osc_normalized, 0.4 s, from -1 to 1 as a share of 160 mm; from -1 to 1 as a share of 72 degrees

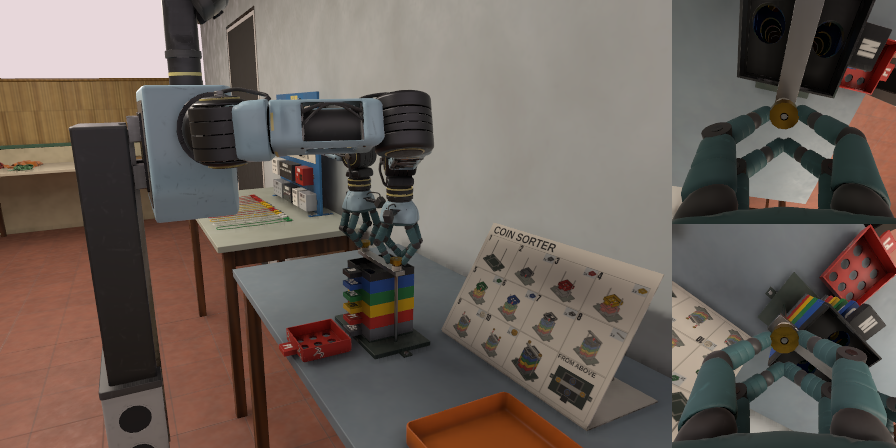R 483 -70 218, 0 0 -100, -67 74 0, 20, tips 18 -18 130, 19 19 131, -19 4 125, -19 -5 125. L 466 96 218, 0 0 -100, -98 -21 -1, 21, tips 21 18 129, 19 -19 131, -19 -5 125, -19 5 125. Base. Camera -63 -978 567, 38 89 -25, 92 -40 -2

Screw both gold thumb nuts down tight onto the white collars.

[0.013, -0.034, 0.000, 0.003, 0.002, -0.179, 0.89, 0.000, 0.000, 0.000, 0.000, 0.000, 0.000, 0.000, 0.000, 0.000, 0.000, 0.000, 0.000, 0.025, -0.007, 0.002, 0.000, 0.000, -0.178, 0.95, 0.000, 0.000, 0.000, 0.000, 0.000, 0.000, 0.000, 0.000, 0.000, 0.000, 0.000, 0.000, 0.000, 0.000, -0.001]
